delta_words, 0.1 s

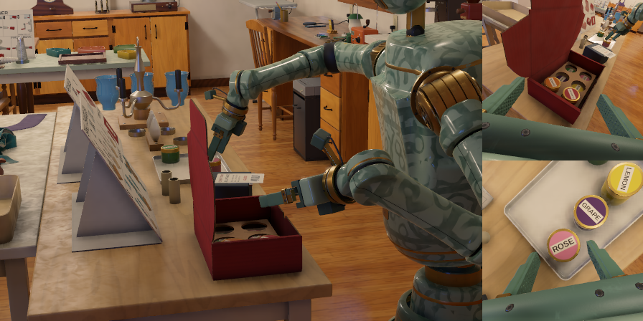R -84 558 2108, -41 90 14, 33 0 94, 72. L 79 447 1376, -58 36 74, 79 1 61, 110. Base. Camera 630, -1 27 96, 100 3 0

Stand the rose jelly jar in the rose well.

R left 9 down 20 away 4 tipaway 0 L right 0
